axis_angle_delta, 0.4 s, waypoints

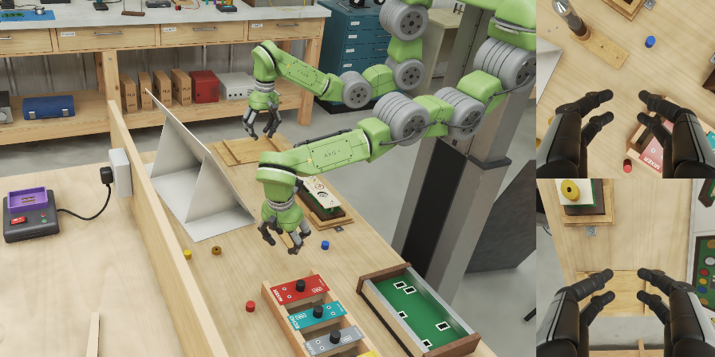R 479 -286 126, 0 0 -100, 100 1 0, 33, tips 18 -24 147, 18 24 147, -18 24 146, -18 -24 147. L 615 182 93, -26 -18 -95, -56 83 0, 34, tips 18 25 147, 18 -25 147, -18 -25 147, -18 26 147. Base. Camera 1068 944 837, -38 -75 -54, -91 41 8

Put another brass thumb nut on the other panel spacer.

right position: 0.0 0.0 0.0; rotation: 0.90 0.41 -0.14 0.1; gripper: 3.3; thumb: 0.0 0.0 -0.1; index: 0.0 0.0 0.0; middle: 0.0 0.1 0.0; ring: 0.0 0.1 0.0
left position: 5.5 -3.8 -1.2; rotation: -0.14 0.08 0.99 42.5; gripper: 3.4; index: 0.0 0.0 0.0; middle: 0.0 0.0 0.0; ring: 0.0 0.0 0.0
base: 0.0 0.0 0.0
